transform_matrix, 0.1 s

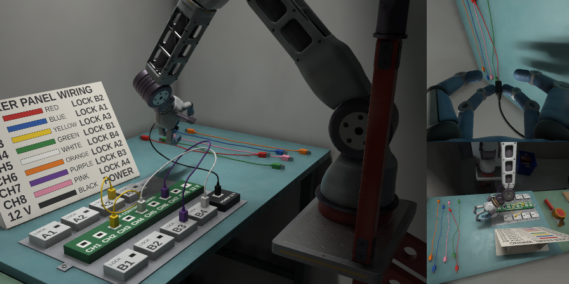R 860 -136 124, 22 -75 -63, 11 66 -74, 47, tips 18 -31 130, 18 32 130, -18 14 145, -18 -11 144. Base. Camera 50 986 533, 50 -81 -31, -85 -53 1
matrix: -0.971 0.105 0.216 0.860 -0.095 0.660 -0.745 -0.136 -0.221 -0.744 -0.631 0.124; gripper: 0.047; thumb: 0.018 -0.031 0.130; index: 0.018 0.032 0.130; middle: -0.018 0.014 0.145; ring: -0.018 -0.011 0.144
base: 0.000 0.000 0.000

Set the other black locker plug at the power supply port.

matrix: -0.916 0.367 0.164 0.853 0.143 0.679 -0.720 -0.124 -0.375 -0.636 -0.674 0.126; gripper: 0.046; thumb: 0.018 -0.030 0.130; middle: -0.019 0.008 0.143; ring: -0.018 -0.005 0.142
